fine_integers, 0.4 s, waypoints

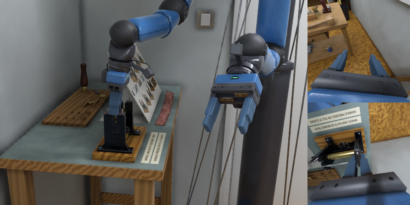R 559 152 151, 12 -7 -99, 50 87 0, 15. L 431 532 231, 61 55 -57, 55 -81 -18, 66. Base. Camera 831 1118 514, -36 -88 -32, -93 38 1
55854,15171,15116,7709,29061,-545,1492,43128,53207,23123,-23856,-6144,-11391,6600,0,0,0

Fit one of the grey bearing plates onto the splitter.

55872,15184,14984,7702,29055,-564,2492,43172,53218,23105,-23859,-6143,-11386,6600,4,16,1
